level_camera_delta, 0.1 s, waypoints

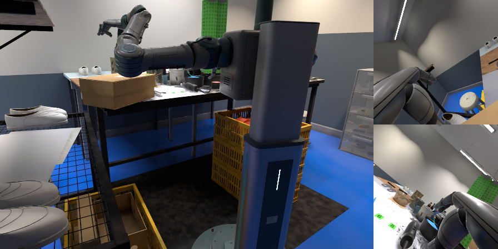R 120 138 1403, -41 69 60, -40 -72 57, 76, tips 15 2 122, 24 93 122, 6 93 123, -8 31 78, -18 32 70. L -375 -21 1190, -53 81 23, 74 58 -33, 93, tips 14 9 122, 24 -102 120, 6 -104 123, -9 -31 79, -18 -32 70. Camera 1083, 0 32 95, 100 -1 0

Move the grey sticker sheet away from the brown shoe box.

R509497499500502500503t500499500i500501500m500501500r500500499l500500500 L500501500500501501500t500501500i500499500m500499500r500500499l500500501
